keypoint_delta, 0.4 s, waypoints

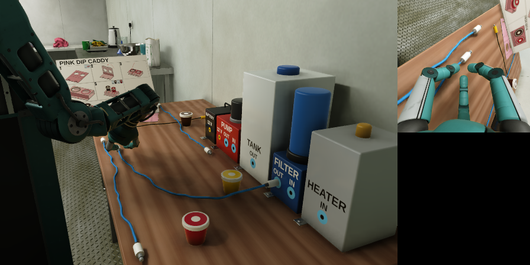R -264 400 984, -28 68 68, 68 -37 64, 19, tips 0 -18 153, 16 9 153, -15 9 152. Base. Camera 450, 0 35 94, 100 0 0

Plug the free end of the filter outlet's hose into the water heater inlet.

R485532532495503494499500501t500500500i501500500m500501500 B500500500
